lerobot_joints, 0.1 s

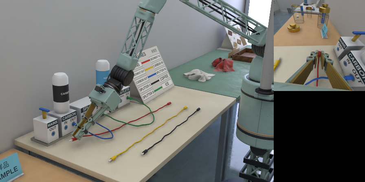R joints -49 57 102 -44 -33 19, 601 842 66, 16 75 -64, 98 -21 -1, 12. Torso joints 165. Camera -370 1886 748, 51 -80 -32, -84 -55 2
{"j1.pos": -48.5, "j2.pos": 57.5, "j3.pos": 101.5, "j4.pos": -44.0, "j5.pos": -33.4, "j6.pos": 19.2, "grip.pos": 7, "t1.pos": 165.2}

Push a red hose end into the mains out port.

{"j1.pos": -51.6, "j2.pos": 55.0, "j3.pos": 103.5, "j4.pos": -27.0, "j5.pos": -29.9, "j6.pos": 12.8, "grip.pos": 0, "t1.pos": 165.2}
